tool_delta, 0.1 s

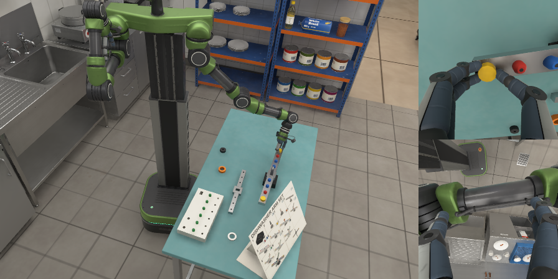R -466 792 1486, 0 100 0, -9 0 -100, 126, tips 0 -75 146, 12 74 147, -12 74 147. L 502 1504 1554, 1 100 0, -59 1 -81, 20, tips 0 19 145, 12 -19 146, -12 -18 146. Base. Camera 2451, 2 68 74, 100 -3 0

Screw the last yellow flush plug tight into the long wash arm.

R500500500500500500500 L498501499499499518502t500502500i500498500m500498500 B500500500
